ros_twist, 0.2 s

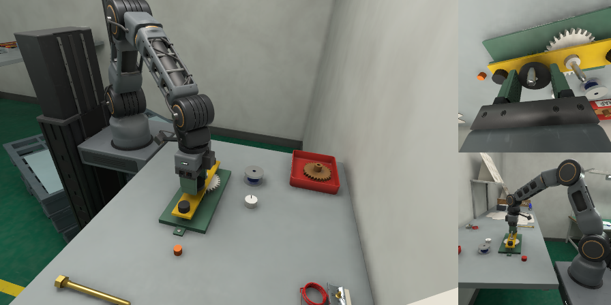R 429 -279 77, -1 0 -100, 4 100 0, 53. Base. Camera 621 -750 482, -19 83 -53, 97 25 5

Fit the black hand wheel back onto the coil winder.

twist: {linear: {x: -0.002, y: 0.000, z: -0.040}, angular: {x: 0.00, y: 0.00, z: 0.00}}
gripper: {position: 0.043}
cmd_vel: {linear: {x: 0.000, y: 0.000}, angular: {z: 0.00}}
